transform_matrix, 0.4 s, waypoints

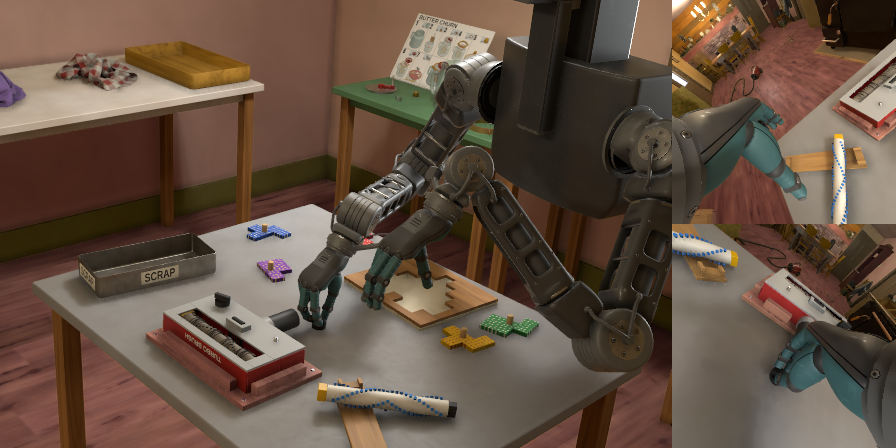R 404 -219 24, 0 0 -100, 99 17 0, 5, tips 15 37 124, 24 56 125, 6 58 125, -10 43 56. L 479 119 262, 0 0 -100, -100 0 0, 96, tips 15 12 123, 21 -106 124, 4 -106 125, -13 -107 122. Base. Camera 1324 1178 947, -51 -76 -39, -84 54 6
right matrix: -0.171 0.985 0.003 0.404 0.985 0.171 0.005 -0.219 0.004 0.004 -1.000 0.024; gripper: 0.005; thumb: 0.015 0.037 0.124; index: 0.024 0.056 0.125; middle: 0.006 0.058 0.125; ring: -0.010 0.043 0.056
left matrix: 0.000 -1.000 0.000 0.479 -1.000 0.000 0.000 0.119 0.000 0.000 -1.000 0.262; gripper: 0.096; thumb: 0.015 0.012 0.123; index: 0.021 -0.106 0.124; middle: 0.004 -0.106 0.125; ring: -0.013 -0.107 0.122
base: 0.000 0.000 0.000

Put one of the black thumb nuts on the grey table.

right matrix: -0.171 0.985 0.002 0.404 0.985 0.171 0.005 -0.219 0.004 0.003 -1.000 0.025; gripper: 0.010; thumb: 0.015 0.033 0.124; index: 0.024 0.059 0.125; middle: 0.006 0.061 0.125
